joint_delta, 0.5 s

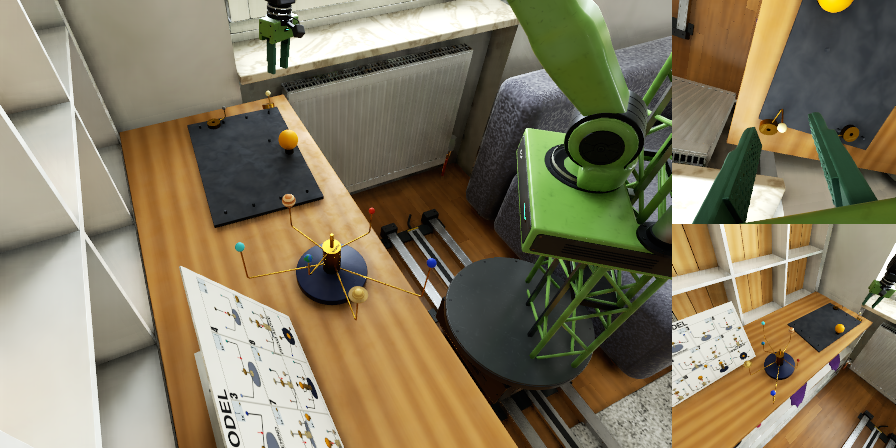R joints 15 40 100 15 39 -9, 861 -175 170, 7 15 -99, 30 94 16, 46. Torso joints 636. Base. Camera 443 872 786, 15 -64 -75, -97 -24 1

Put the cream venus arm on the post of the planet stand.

R534570437539468575500 B500500500
